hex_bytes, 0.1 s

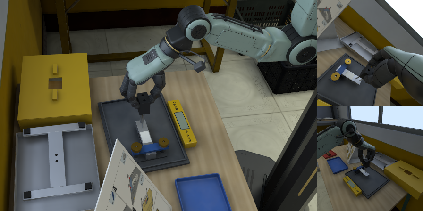R 19 794 740, 0 100 0, -96 0 -28, 23, tips 20 35 148, 30 77 150, 7 77 149, -13 51 68. Base. Camera 951, 6 74 67, 100 -8 0

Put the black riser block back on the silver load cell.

8017F980E800800800ECC800800800800800800800800800800800800800800800
